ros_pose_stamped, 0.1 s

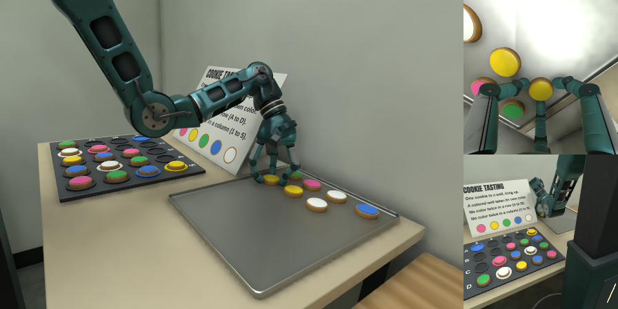R 505 -65 21, 0 0 -100, -34 94 0, 45, tips 0 -31 152, 27 16 152, -27 15 152. Base. Camera 91 -558 296, 48 81 -33, 87 -49 5
pose: {position: {x: 0.5053, y: -0.0650, z: 0.0206}, orientation: {x: -0.172, y: 0.985, z: -0.001, w: 0.001}}
gripper: {position: 0.0452}
thumb: {thumb_x: 0.0000, thumb_y: -0.0308, thumb_z: 0.1519}
index: {index_x: 0.0271, index_y: 0.0156, index_z: 0.1522}
middle: {middle_x: -0.0266, middle_y: 0.0153, middle_z: 0.1521}
base: {forward: 0.0000, left: 0.0000, turn_left: 0.000}

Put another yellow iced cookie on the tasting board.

pose: {position: {x: 0.5048, y: -0.0650, z: 0.0208}, orientation: {x: -0.172, y: 0.985, z: -0.001, w: 0.001}}
gripper: {position: 0.0266}
thumb: {thumb_x: 0.0000, thumb_y: -0.0247, thumb_z: 0.1506}
index: {index_x: 0.0194, index_y: 0.0112, index_z: 0.1497}
middle: {middle_x: -0.0190, middle_y: 0.0110, middle_z: 0.1497}
